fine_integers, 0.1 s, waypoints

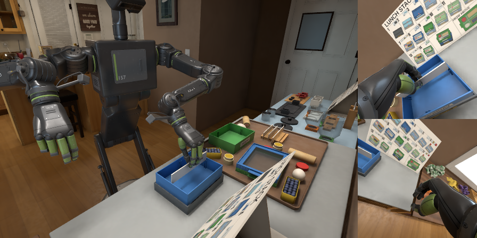R 442 -346 219, -7 0 -100, 100 1 -7, 17, tips 15 31 125, 24 63 125, 6 63 125, -10 41 66, -21 39 60. L 541 -4 101, 12 1 -99, -98 -14 -12, 0, tips 16 -41 124, 24 -54 125, 6 -53 125, -10 -43 56, -22 -42 51. Base. Camera 964 -377 512, -73 55 -40, 60 80 0
44213,-34630,21875,-21785,-21936,827,1702,1549,3097,12478,2362,6293,12505,595,6306,12541,-1028,4051,6645,-2109,3883,5954,54106,-433,10087,-23065,19987,-1357,0,1568,-4053,12374,2366,-5350,12506,644,-5299,12463,-1006,-4311,5575,-2199,-4187,5069,0,0,0

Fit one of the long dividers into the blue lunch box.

44217,-34630,21868,-21872,-21944,760,1706,1550,3104,12478,2360,6296,12503,591,6337,12484,-1035,4041,6498,-2108,3895,5910,54196,-463,9934,-22998,19936,-1163,62,1832,-5891,11556,2119,-4523,12201,581,-4388,11987,-1018,-4335,5562,-2161,-4188,5061,17,-15,4
